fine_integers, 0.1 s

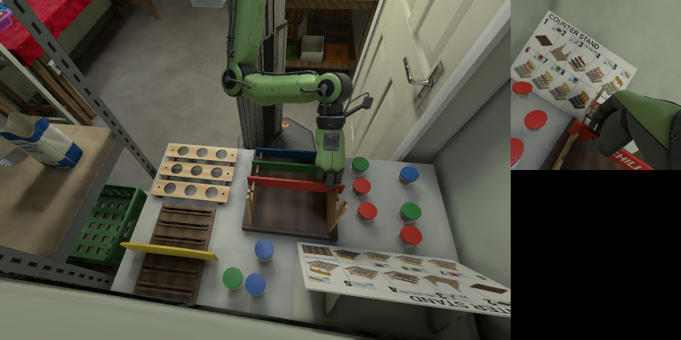R 500 -405 171, 9 -3 -100, 57 -82 8, 15, tips 15 32 124, 24 62 126, 7 62 125, -10 40 66. Base. Camera 592 -750 741, -38 35 -85, 74 67 -6
49966,-40472,17117,29410,9258,1212,1546,1501,3159,12449,2380,6217,12556,654,6192,12534,-982,4041,6591,0,0,0

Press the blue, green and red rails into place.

49990,-40413,17697,29353,9265,1123,1541,1489,3172,12448,2426,6241,12571,699,6207,12561,-984,4040,6601,0,0,1
